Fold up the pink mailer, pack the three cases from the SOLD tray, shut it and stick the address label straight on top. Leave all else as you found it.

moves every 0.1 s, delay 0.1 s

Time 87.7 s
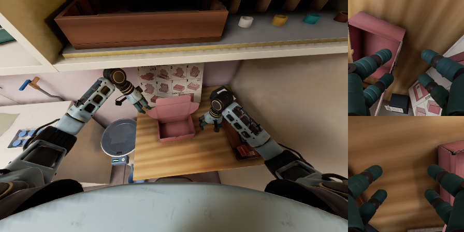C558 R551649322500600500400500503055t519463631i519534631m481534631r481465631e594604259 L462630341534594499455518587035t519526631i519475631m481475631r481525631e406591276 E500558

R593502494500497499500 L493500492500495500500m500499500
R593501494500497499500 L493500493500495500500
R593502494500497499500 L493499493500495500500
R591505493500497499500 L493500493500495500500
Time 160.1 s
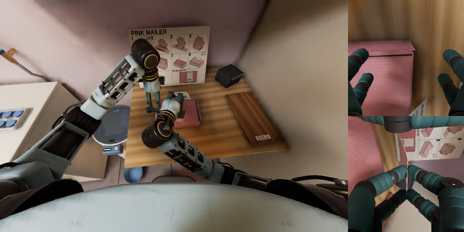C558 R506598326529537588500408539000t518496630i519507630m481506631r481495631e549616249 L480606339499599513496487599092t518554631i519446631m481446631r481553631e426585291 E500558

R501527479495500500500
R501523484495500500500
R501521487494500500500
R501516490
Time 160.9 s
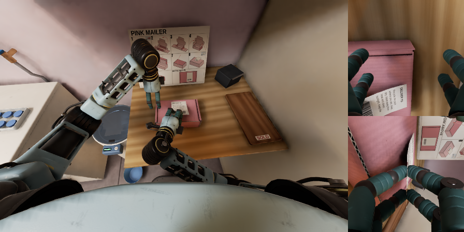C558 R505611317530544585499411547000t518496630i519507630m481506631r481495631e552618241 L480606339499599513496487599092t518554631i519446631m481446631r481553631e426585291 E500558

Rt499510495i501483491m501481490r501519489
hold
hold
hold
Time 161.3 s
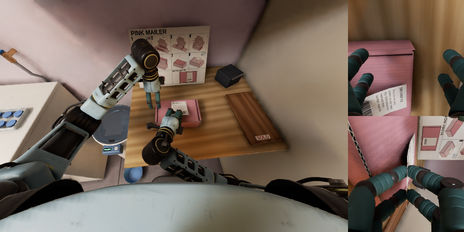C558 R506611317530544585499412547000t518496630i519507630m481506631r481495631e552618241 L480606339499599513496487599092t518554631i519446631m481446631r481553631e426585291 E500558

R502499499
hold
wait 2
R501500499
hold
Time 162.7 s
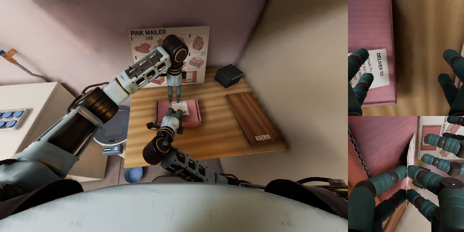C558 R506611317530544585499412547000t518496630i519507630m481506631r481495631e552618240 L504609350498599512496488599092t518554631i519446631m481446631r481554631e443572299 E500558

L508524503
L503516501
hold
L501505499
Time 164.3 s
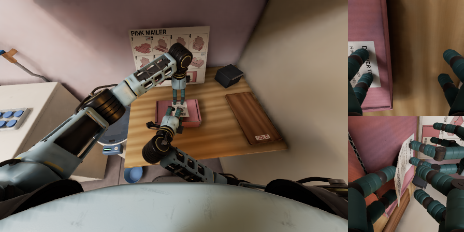C558 R506611318530544584499412547027t518478630i519521631m481520631r481477631e552618241 L508615352499599511496489599092t518554631i519446631m481446631r481554631e449573299 E500558

Rt501492499
Rt500502500i500491498m500491498r500508499
Rt500513498i500479492m500478492r500525494 Li500501500
Rt500522494i500468484m500468484r500537487
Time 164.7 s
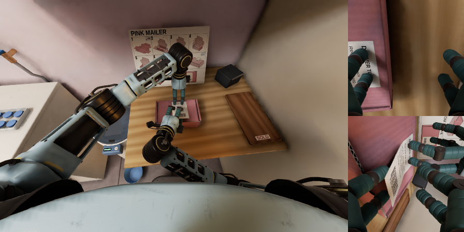C558 R506611318530544584499412547029t519474629i519519630m481519630r481472630e552618241 L507615352499599511496489599092t518554631i519445631m481446631r481554631e449573299 E500558

Rt500521493m500473485 Li500501500
Rt500511497i500487494m500487494r500515494 Li500502500
Rt500503501i500500503m500496501r500505500 Lm500503501
Rt500499502i500504504m500501503r500500502
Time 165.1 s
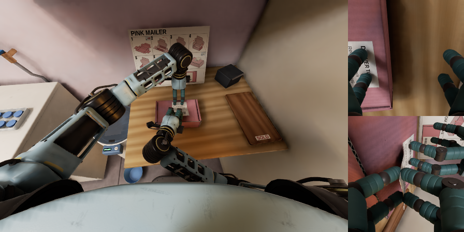C558 R506612318531544584499412547000t519488627i519501623m481502624r481490626e552618241 L508615352499599511496489599093t518554631i519445631m481444631r481554631e449573298 E500558

Rt500497502i500506504m500504503r500497502 Li500503501
Rt500495502i500506503m500505502r500495502 Lm500503501
Ri500508504m500507503r501494502 Lm500503501
Rt500496501i500507503m500507503r501494502 Lm500504501
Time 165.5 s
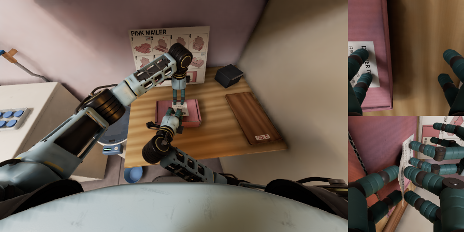C558 R506611318530544584499412547005t519485629i519506627m481506627r481487629e552618241 L508615352499599511496489599092t518554631i519446631m481445631r481554631e449573299 E500558

Rt500497500i500506502m500506502r501495501
Rt500497500i500505501m500505501r501495501
Rt500498501m500504501 Li500502500
Ri500503501
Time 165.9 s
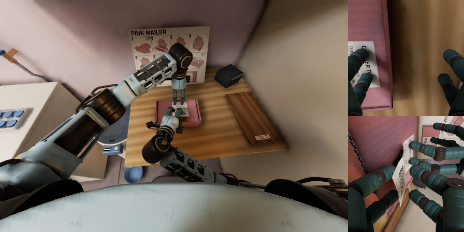C558 R506611318531544584499412547015t519481630i519512630m481512630r481483630e552618241 L508615352499599511496489599092t518554631i519446631m481445631r481554631e449573299 E500558

Re506499511
Rt500499500e509498519 Lm500505500
R501499498499500500500m500501501e510498522
R501499492496500500500e503499508 Lm500505501
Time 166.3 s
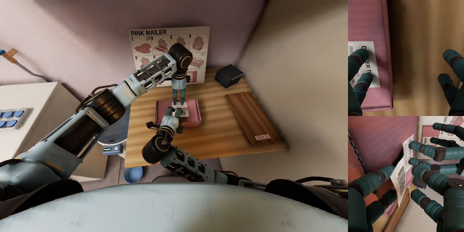C558 R506611318530544584499412547019t519480631i519515630m481514630r481480631e553618244 L508616352499599511496489599092t518554631i519446631m481445631r481554631e449573299 E500558

R501499485493499500500i500501500e496501492
R502499479491498501500r500499500 Li500502501
R503502473489495503500 L500503500
R506509471487490507500 Lm500508502
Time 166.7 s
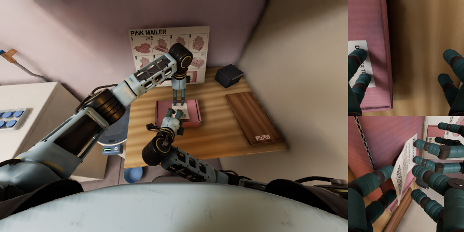C558 R506611314529550582499415552020t519479631i519515631m481515631r481479631e553618244 L508616352499599511496489599094t518554631i519444630m481443630r481554631e449573298 E500558

R509518472485484511500r500501500e535504477 Li500506502m500509502
R512526475484480514500t500498500i500508500m500508500r500498500e550501481
R513530481484480514500e553499483
R509532489485485511500e537498483 Li500504501m500507501
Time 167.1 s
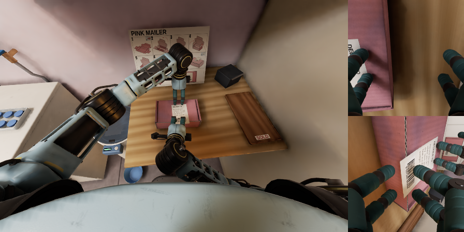C558 R508616307514562577499422563021t519479631i519517631m481516631r481479631e562619238 L508615352499599511496489599092t518554631i519446631m481446631r481554631e449573299 E500558

R505530497487492506500e519498487 L500504500
R501522501491496503500r500499500 L500504493
Ri500497500 L500505486
Ri500493500 L501506481
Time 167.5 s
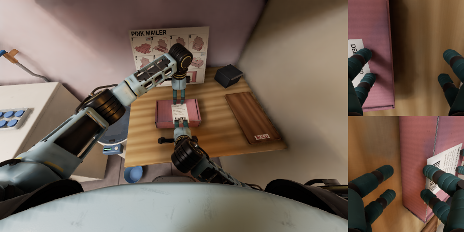C558 R510624304497572570497430572036t519477631i519530631m481529631r481477631e570619235 L507615352499599512496488599086t518554631i519451632m481451632r481554631e449573300 E500558

R500513506496500499500i500490500m500491500 L501506479i500496500m500499501
Ri500488499m500489500 L501507478i500493499m500496500
Ri500486499m500488500 L501507477i500490499m500493500
Ri500485499m500486500 L500507477i500490498m500490499
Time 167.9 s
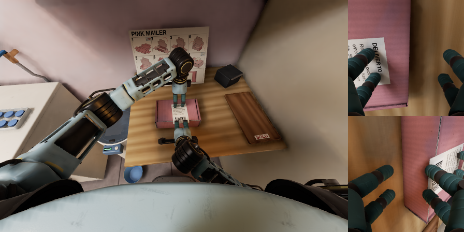C558 R510624304497571570498430571038t519477631i519531632m481531631r481477631e571618234 L508615345499599513496487599085t518554631i519452632m481457632r481554631e446576300 E500558

Ri500483498m500484500 L501507477i500491498m500487499
Ri500482498m500483499 L501507477i500495499m500485499
Ri500481497m500482499 L501507477i500499500m500482498
Ri500480497m500481498 L501507477i500502500m500481497e490504498
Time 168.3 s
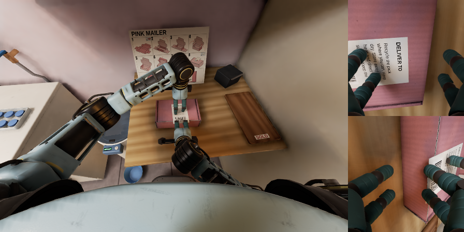C558 R510624304497571570498430571037t519477631i519530632m481530632r481477631e571618234 L508615339500599513496487599094t518554631i519444631m481457632r481554631e443579298 E500558

Ri500479496m500480498 L501507479m500480497e489500500
Ri500478496m500479497 L500507485m500482497e491497501
Ri500478495m500479496 Lm500485497
Ri500477495m500478496
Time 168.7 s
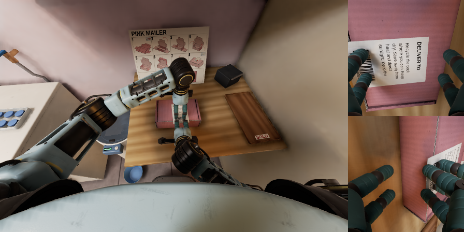C558 R510623304497571571498429571035t519477631i519528632m481528632r481477631e571619234 L509616331500599512496488599092t518554631i519446631m481442631r481554631e440580298 E500558

Ri500477494m500477495 Li500499501m500494498
Ri500476494 Lm500506501
Ri500476493m500476495 Lm500510502
Ri500475493m500475494 Li500497501m500511502
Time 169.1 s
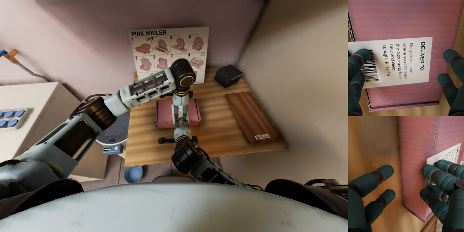C558 R510623305497571571498429571034t519477631i519527632m481527632r481477631e571619234 L509616331499599512496488599090t518554631i519448631m481437629r481554631e440579298 E500558

Ri500474492 Li500496500
R500514504m500474493 L498503503
R501510503498500499500i500474492 L494495504i500496500e491493503
R502506504502499499500i500474492m500474493 L486487505i500496500e483485505
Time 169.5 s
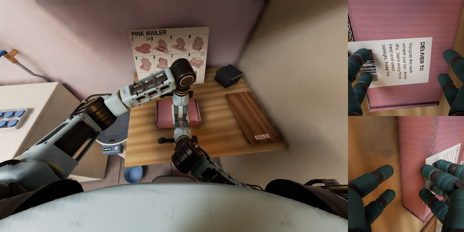C558 R510623305497571571498429571032t519477631i519525632m481526632r481477631e571618234 L509616330499599512496488599091t518554631i519447631m481445631r481554631e440579298 E500558

R504504508510499499500i500475492m500475493 L471486507e468479505
R505503513517499500500 L459490508i500501500e458481501
R505504517519500500500i500483494m500484495 L453499508i500502500e454489495
R504504519518500500500i500489496m500489497 L455506507
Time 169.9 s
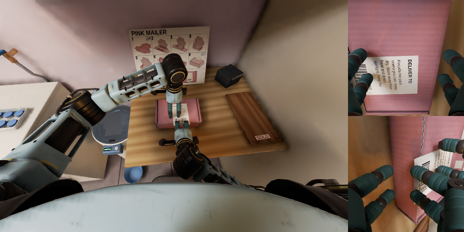C558 R510621305497563578497422563020t519477631i519513629m481513629r481477631e575618233 L502612331499599513496487599094t518554631i519444631m481446631r481554631e433574299 E500558

R503504519516500500500i500492497m500493498 L469513505
R502504518514500500500i500496498m500496499 L483516502
R501503513510500500500i500499500m500499500 L493514501
Ri500502501m500502500 L498509500
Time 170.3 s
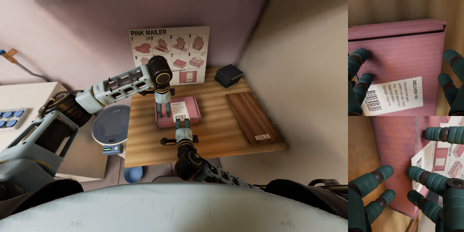C558 R511621311496546589497411545016t519477631i519509627m481508628r481477631e580616233 L490615333499599513496487599092t518554631i519446631m481446631r481554631e422574296 E500558

Ri500505503m500512503
R499502503i500508504m500514503
Ri500511505
Ri500513505m500507501
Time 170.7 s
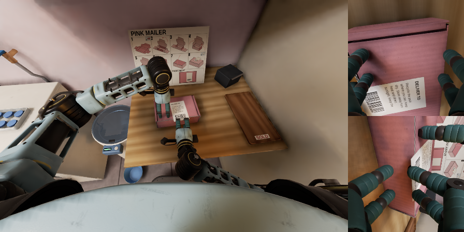C558 R511621312496543590497409542016t519477631i519510627m481518630r481477631e581616234 L490616333499599512496488599092t518554631i519446631m481447631r481554631e422574296 E500558

Ri500516505
R499498502i500512503 Lm500499501
R499495500i500504500
R499493499i500500499 Li500502501m500501501
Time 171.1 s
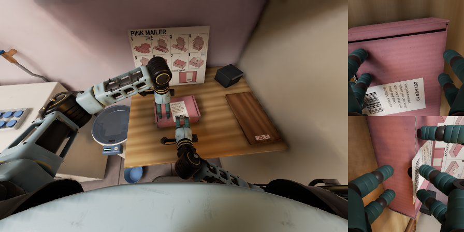C558 R511621312496543590497410543032t519477631i519525632m481522631r481477631e581616233 L490616333499599511495489599094t518554631i519444631m481445631r481554631e422574295 E500558

R500492499 Li500502501
R500492500 Li500502501m500501501
R500492501i500499500 Li500503501
R499493502
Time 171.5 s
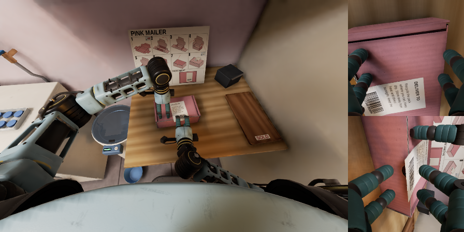C558 R511619312496543590497410543030t519477631i519524631m481523631r481477631e580616233 L490616333499599512495488599093t518554631i519445631m481445631r481554631e422574295 E500558

R499494502 Li500503500m500502500
R499494503
R499494504 Li500503500
R499494505
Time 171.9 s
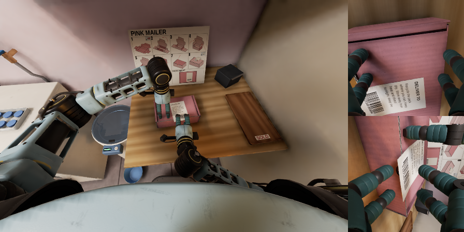C558 R511617313496543590497410543030t519477631i519523631m481523631r481477631e579616234 L490616333499599511495488599093t518554631i519445631m481446631r481554631e422574295 E500558

R499495505
Li500503501
hold
Li500504501
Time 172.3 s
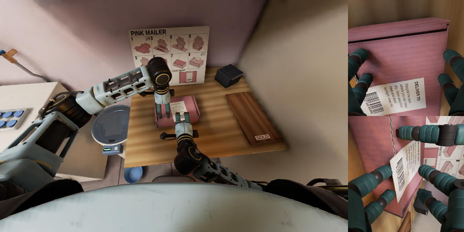C558 R511616315496543590497410543030t519476631i519523631m481523631r481477631e578617235 L490616333499599512495488599092t518554631i519445631m481446631r481554631e422575295 E500558

hold
hold
Lm500502501
Rt499502500
R499500500
hold
Li500504501
Rt500502500
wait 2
R500500501500499500500t501503499
R501500503500495501500
R503499504500491501500
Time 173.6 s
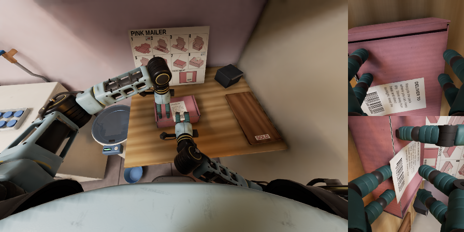C558 R510616315496543590497410543030t518477631i519523631m481523631r481477631e578617236 L490616333499599511495489599092t518554631i519446631m481446631r481554631e422575295 E500558

R503497505499490501500 L499503500i500504501
R503495505498492501500 Li500504501
R502493505496495500500
R501492504495497499500
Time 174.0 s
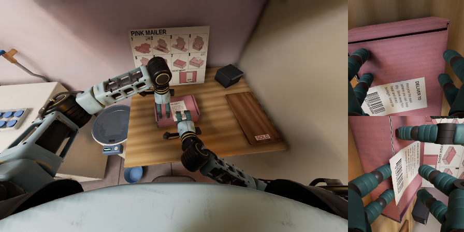C558 R511616316488544589494410543030t519477631i519523631m481523631r481476631e584615237 L490616333499599511495489599092t518554631i519446631m481446631r481554631e422574295 E500558

R500493505494499499500r500501500
R498493506493500499500
R498494507493500499500t499501500r500504499e488502516 Lm500501500
R497494508492500498500
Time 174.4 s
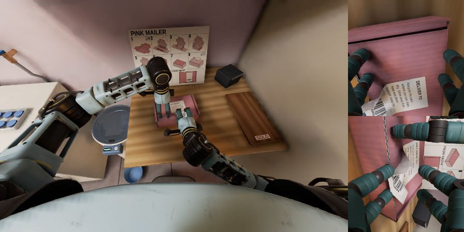C558 R511613318486550586492413549029t519478631i519523631m481523631r481474632e582615239 L490616333499599511496488599091t518554631i519447631m481447631r481554631e422574295 E500558

R497496508492500498500t499500500r500505499
R497497508492500498500 Li500502501m500499500
R498497506r500506499 Lm500498500
Lm500497500
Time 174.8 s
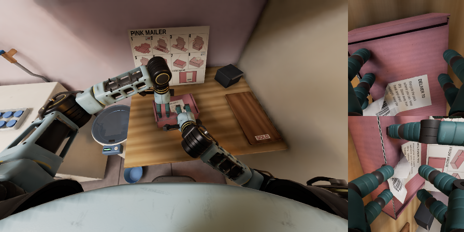C558 R511613320487557581491418556029t518478631i519523631m481523631r481474632e579616244 L490616333499599512496488599090t518554631i519448631m481449631r481554631e422574295 E500558

Rr500507499 Li500501500m500496500
hold
Rt500500501r500508498 Li500499500m500496499
R499499500500500500500 Lm500495499
